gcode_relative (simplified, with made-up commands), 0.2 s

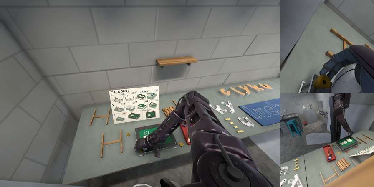R 327 -150 895, 0 1 -100, 50 87 1, 19, tips 11 21 104, 20 53 105, 5 54 104, -8 35 48, -18 35 43. Base. Head -28 42. Camera 126 -43 1606, 66 -34 -67, -47 -89 0

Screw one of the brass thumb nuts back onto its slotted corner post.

G91 G1 X0.6 Y-0.2 Z-0.1 A-0.1 B-0.1 C-24.2 S3.9
M100 (thumb) 1.7 1.1 0.0
